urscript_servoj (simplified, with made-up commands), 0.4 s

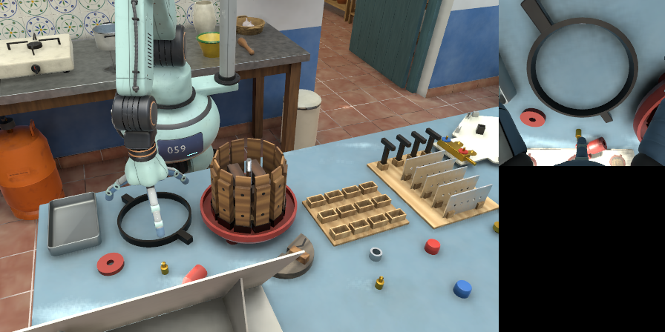R joints 19 25 119 5 29 -84, 385 -138 47, 0 0 -100, 50 87 0, 142, tips 0 -106 129, 92 54 131, -93 54 131. Torso joints 280. Base. Camera 1129 -180 687, -75 29 -59, 36 93 1
servoj([0.3310, 0.4344, 2.0785, 0.0934, 0.5004, -1.4591])
rq_move(0)
set_thumb([0.000, -0.106, 0.129])
set_index([0.092, 0.054, 0.131])
set_middle([-0.093, 0.054, 0.131])
set_torso([0.280])
set_base([0.000, 0.000, 0.0000])

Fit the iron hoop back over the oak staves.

servoj([0.3269, 0.5016, 2.0791, 0.1055, 0.4326, -1.4780])
set_index([0.093, 0.054, 0.131])
